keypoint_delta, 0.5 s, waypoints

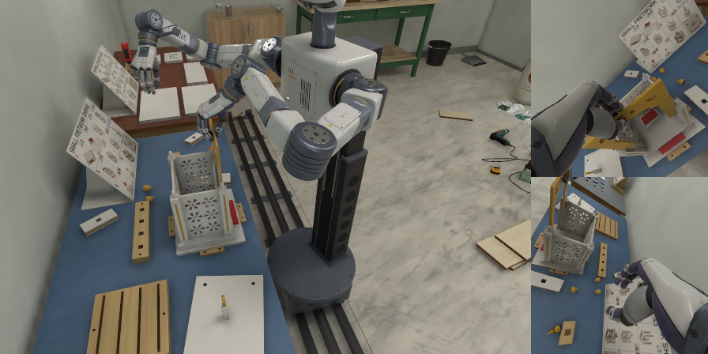R -410 507 1156, 0 100 0, -14 0 -99, 42, tips 15 18 124, 24 75 126, 6 75 125, -10 40 66, -22 40 59. L -165 535 877, -4 100 -1, 100 4 8, 2, tips 16 -38 124, 21 -55 126, 4 -53 125, -13 -51 122, -28 -51 109. Base. Camera 895, -1 63 78, 100 1 0

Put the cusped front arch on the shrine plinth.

R500500500502500504500500495t500499500i499501500m500500500r500500500l500500499 L501590499494500502502500502t500491497i499506498m500501499r500501500l500500500 B500500500
